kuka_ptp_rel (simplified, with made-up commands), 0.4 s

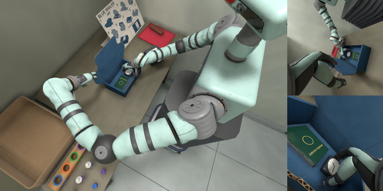R joints 39 19 -50 91 31 -90 86, 498 -41 769, 0 0 -100, 100 2 0, 65, tips 12 1 104, 18 78 105, 4 79 106. L joints 57 57 -38 76 145 -90 -70, 553 226 983, 30 -28 -91, 34 92 -17, 48, tips 13 -9 105, 18 -69 106, 3 -70 105. Torso joints 260. Base. Camera 173 421 1574, 16 -39 -91, -88 -47 5

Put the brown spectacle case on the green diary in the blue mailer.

R: PTP_REL {A1 -0.13, A2 1.27, A3 0.83, A4 4.45, A5 0.37, A6 -2.04, A7 1.34}
R: GRIP(65.4)
R: SET_thumb({thumb_x 1.0, thumb_y 1.5, thumb_z 0.1})
R: SET_index({index_x 0.1, index_y -1.5, index_z 0.1})
L: PTP_REL {A1 -0.04, A2 -0.05, A3 -0.02, A4 -0.03, A5 -0.05, A6 0.03, A7 -0.04}
L: GRIP(47.9)
